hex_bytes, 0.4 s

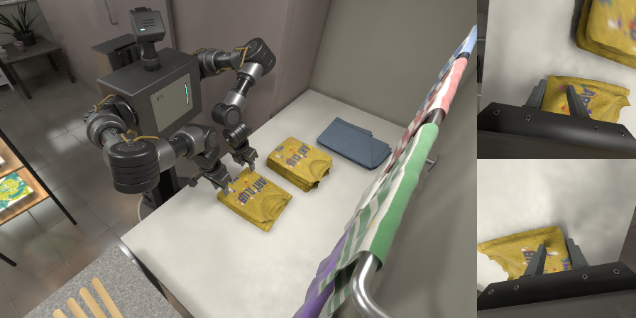R -35 776 590, 21 97 7, -76 12 64, 41. L 69 775 715, 26 96 13, 76 -12 -64, 41. Base. Camera 1649, 3 72 70, 100 -4 0

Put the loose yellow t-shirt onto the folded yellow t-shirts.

82F80D9198008008009FC7A07E690F8008008009FC800800800
